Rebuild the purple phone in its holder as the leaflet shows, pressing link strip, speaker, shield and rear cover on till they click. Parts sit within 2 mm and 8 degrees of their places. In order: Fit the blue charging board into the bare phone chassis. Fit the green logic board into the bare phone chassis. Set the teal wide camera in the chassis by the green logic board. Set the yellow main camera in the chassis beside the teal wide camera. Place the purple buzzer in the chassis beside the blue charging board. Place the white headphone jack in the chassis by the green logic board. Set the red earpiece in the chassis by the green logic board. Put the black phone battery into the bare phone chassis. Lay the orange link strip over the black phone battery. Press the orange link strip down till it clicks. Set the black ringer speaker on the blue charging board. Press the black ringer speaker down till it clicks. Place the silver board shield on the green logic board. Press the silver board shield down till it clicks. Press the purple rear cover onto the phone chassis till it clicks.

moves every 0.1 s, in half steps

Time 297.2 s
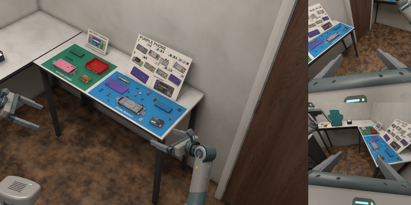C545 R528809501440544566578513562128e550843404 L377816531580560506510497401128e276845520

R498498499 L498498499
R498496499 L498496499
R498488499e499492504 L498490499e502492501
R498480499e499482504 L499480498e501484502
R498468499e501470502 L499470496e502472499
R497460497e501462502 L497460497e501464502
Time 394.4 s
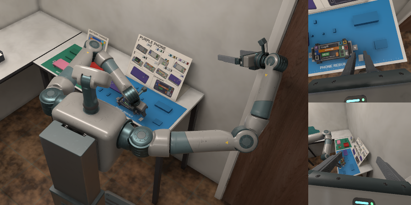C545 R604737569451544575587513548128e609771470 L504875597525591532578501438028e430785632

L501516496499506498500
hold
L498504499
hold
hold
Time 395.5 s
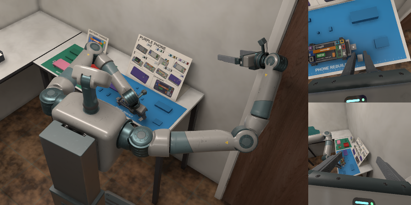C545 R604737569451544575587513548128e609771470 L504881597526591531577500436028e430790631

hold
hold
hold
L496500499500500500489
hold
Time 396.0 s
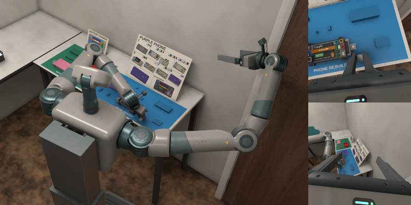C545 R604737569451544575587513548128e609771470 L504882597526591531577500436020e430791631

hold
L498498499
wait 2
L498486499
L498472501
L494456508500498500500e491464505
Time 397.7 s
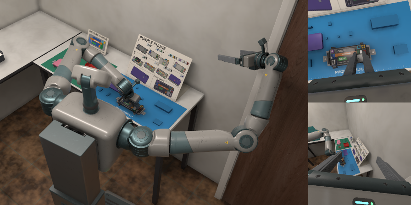C545 R604737569451544575587513548128e609771470 L494877614524591532580500440020e411784636

L498504499
hold
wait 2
L498498501500498500500
hold
L498500501
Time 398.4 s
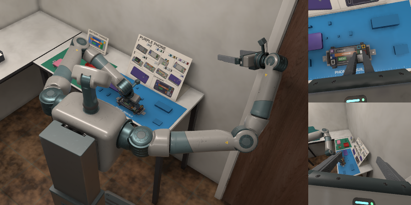C545 R604737569451544575587513548128e609771470 L494877614524592532580500440020e411785636

L498502499
L498504499
hold
hold
L498500499502500499510
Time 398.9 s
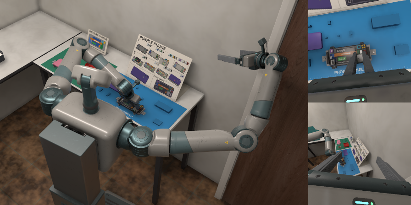C545 R604737569451544575587513548128e609771470 L494878614524592532580500440020e412785636

L498500499502500499504
L498498499
L498496499
L498492499
L498490499
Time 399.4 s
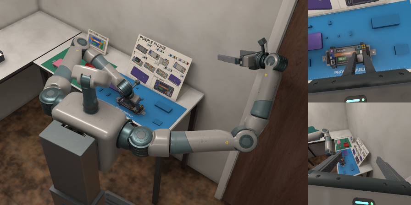C545 R604737569451544575587513548128e609771470 L494878614524591533580500440024e412785636

L495490497
hold
L494496495
Le504496499
L497498497500500500476
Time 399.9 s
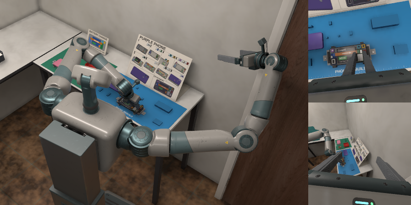C545 R604737569451544575587513548128e609771470 L494876614524591533580500440024e412784636

L498498499
hold
hold
L498502499
L498508499
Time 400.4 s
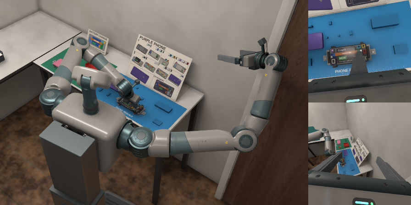C545 R604737569451544575587513548128e609772471 L494877614524591533580500440000e412784636

L498516499
L498518501
L498518499
L496524499
L496528499
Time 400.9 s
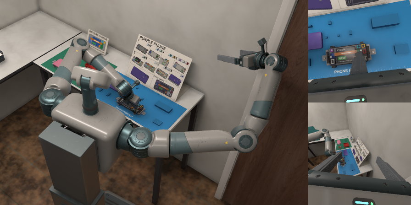C545 R603736569451544575587513548128e609772471 L494878614525591534580500440000e412786636

L496530499
L498520501
L496502501e502496501
L496494501e500488500
hold
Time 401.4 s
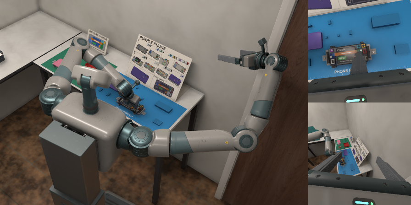C545 R604737569451544575587513548128e609772471 L494878614524591533580501440000e412785636

L498494499
hold
hold
hold
L495492504499494498500
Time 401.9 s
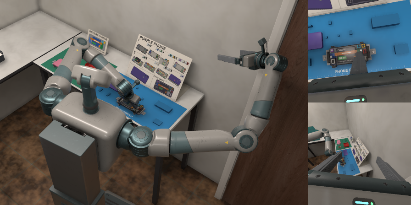C545 R604737569452544575587513548128e609771470 L494877614524591533580500440000e412784636

L489488512499484498500
L473480535500462500500
L456478563500442500540e487492500
Re500502506 L440480588502424499540e476492505
L428486604502416499540e468498503
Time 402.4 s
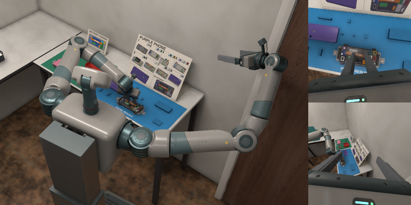C545 R604737569451544575587513548128e609772471 L487874625511591540596500473040e409783636

L423490610502412499540e468502503
L420498611502412499540e471510502
L422498612502412499513e475508501
L422498610502412501500
L421500608502412501500
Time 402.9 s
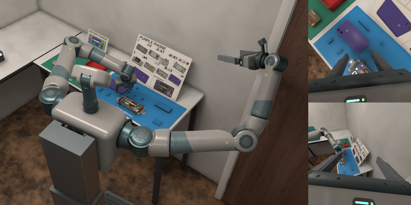C545 R604737569452544575587513548128e609771470 L471873649485591539593500537082e402784637

L424498605502414501500
L432502595502422501500
L442506579502432499500
L457518554502452499500
L474526533502470499500
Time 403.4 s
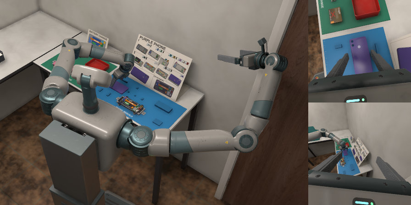C545 R604737569452544575587513548128e609771470 L458875667467591526563500578082e400788637

L487528514
L495522506
L498514501
L498506499500500500500
hold
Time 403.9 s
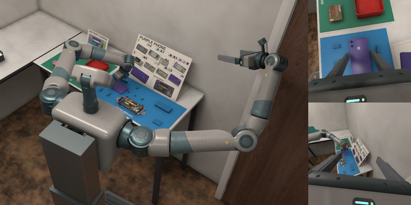C545 R604737569451544575587513548128e609771470 L458879668466590526560500580082e401791637

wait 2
L498504499
L497508497
L497514497
L498514499
hold
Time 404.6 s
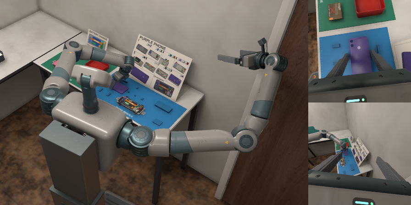C545 R604737569451544575587513548128e609771470 L458881668466590526560500580082e401792636

hold
hold
L498498499500500500485
hold
hold
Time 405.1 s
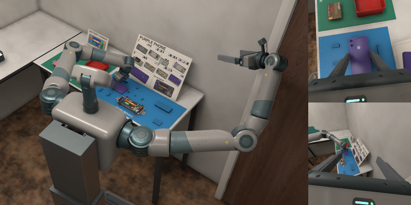C545 R604737569451544575587513548128e609771470 L458882668466590525560500580074e401793636

hold
hold
L498500499500500500492
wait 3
L498486499
L498474499500502500500
L501458496500512500500e494470502
L504452493500526500500
L511458482500550500500
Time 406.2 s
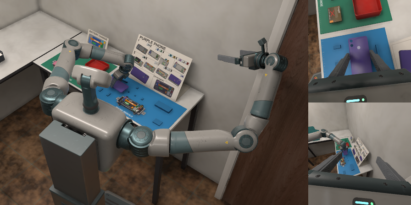C545 R604737569451544575587513548128e609772470 L458877667467590528565500576074e400789637

L519472474500572500500
L527486463500586500500
L530494460500592500500e460484499
L533498455500592500500e456482498
L532500453499592498500e453488497
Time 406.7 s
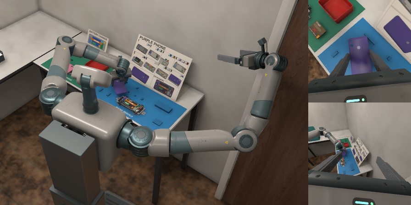C545 R604737569451544575587513548128e609771470 L463873661485590541594500533074e391784637

L534500451499594498500e451490496
L534498451500594500500e453490495
L534498451500594500500e457492494
L533498449498594501500e458490493
L533498449498594499500e454490492
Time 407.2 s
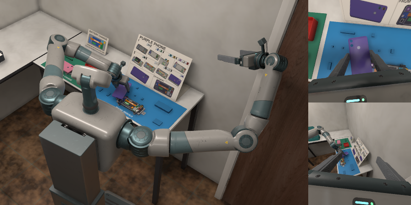C545 R604737569451544575587513548128e609772470 L471873650517590539591501458074e381781636

L532498447499594498500e460484493
L530498445499594498500e473480493
L530498445500594500500
L530496445500594500500
L528498444500594500500e504474499
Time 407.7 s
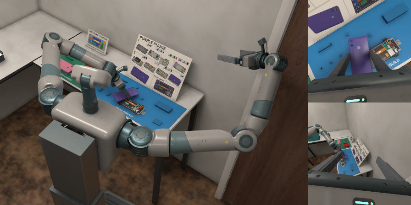C545 R604737569451544575587513548128e609771470 L478873640537591521549500413074e376777634

L526498447499590498500e519474501
L524498447499588498500
L525498449499586498500e526500505
L522498448500586500500e525534507
L519500451500584500500
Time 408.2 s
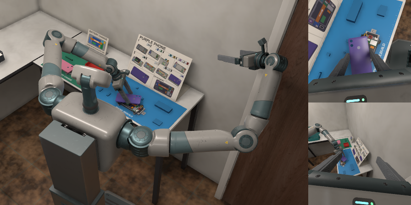C545 R604737569451544575587513548128e609772470 L484873627542590491480500402074e379775635

L516502454499578498500
L510508464499562498500
L507516475499542498500
L502518487500522500500
L498518494
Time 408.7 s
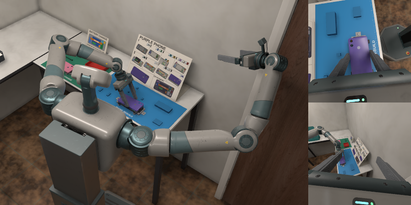C545 R604737569451544575587513548128e609771470 L487876621535590474441500419074e384782636

hold
L498506499
L498500499502500499500
hold
hold
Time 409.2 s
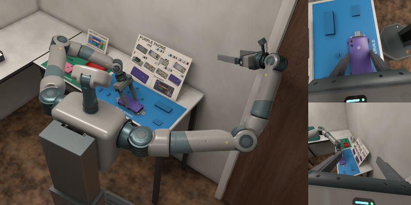C545 R604737569451544575587513548128e609771470 L487877620534590475441500419074e385783636

hold
L498500501
L496502501500502500500
L498504501
L498504499
hold
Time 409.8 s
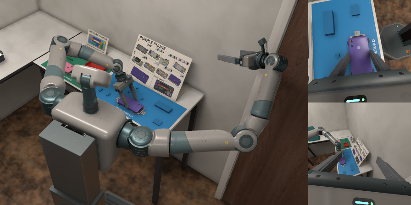C545 R604737569451544575587513548128e609771470 L487878621534590474440500420074e385784636

hold
L498500499
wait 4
L498500499
hold
hold
L498502499
L498506499
L498512499
L498518499
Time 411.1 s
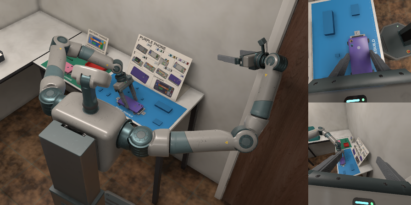C545 R604737569451544575587513548128e609771470 L487878621534590474440500420074e385784636

L498524499
L498528499
L498530499
L498526499
L498514499
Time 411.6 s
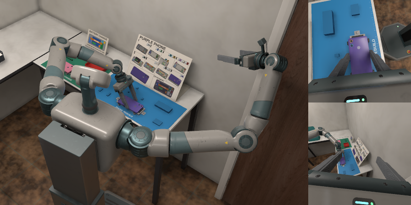C545 R603737569451544575587513548128e609771470 L487879620535590474440500420074e385785636

L498502499
L498498499
hold
hold
hold
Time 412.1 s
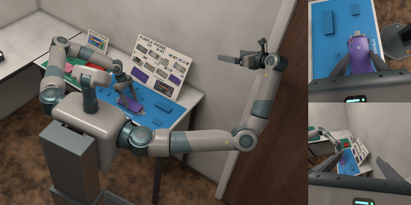C545 R604737569451544575587513548128e609771470 L487879620535590474440500420074e385785636

hold
hold
L498498499500500500513
hold
hold
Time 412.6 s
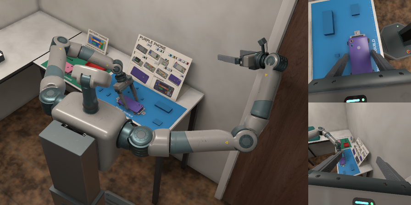C545 R604737569451544575587513548128e609771470 L487879620534590474440500420087e385785636

hold
L498492501
L498480501e500486500
L494460500e498472499
L487436498
L474416497500500500540
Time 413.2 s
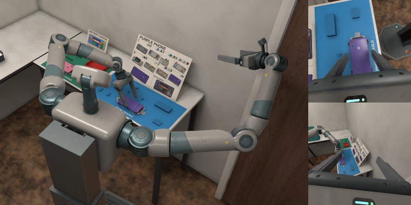C545 R604737569451544575587513548128e609772470 L486873620534590474440500420087e384781636

L457400496500500500540
L438398495500500500527
L425400493
L421414492e416462475
L421434492e419474473
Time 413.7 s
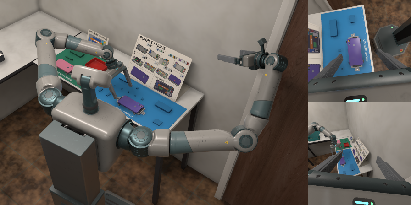C545 R604737569451544575587513548128e609772471 L473851620535590475440501420128e369771632

L431458493e435484477
L446480495
L466492497
L480498497
hold
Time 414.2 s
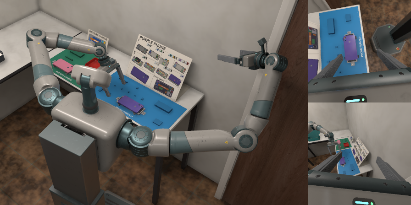C545 R604737569451544575587513548128e609771470 L464848619534590475440500420128e358769628

hold
hold
hold
hold
hold
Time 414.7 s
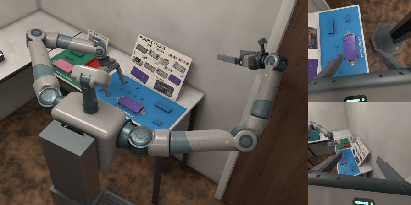C545 R604737569451544575587513548128e609771470 L464848619534590474440500420128e358769628

hold
hold
hold
hold
hold
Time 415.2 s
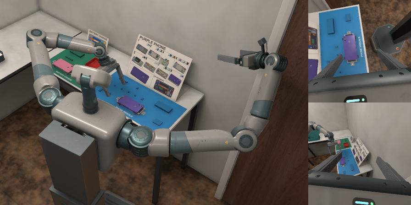C545 R604737569451544575587513548128e609771470 L464848619534590474440500420128e358769628

done
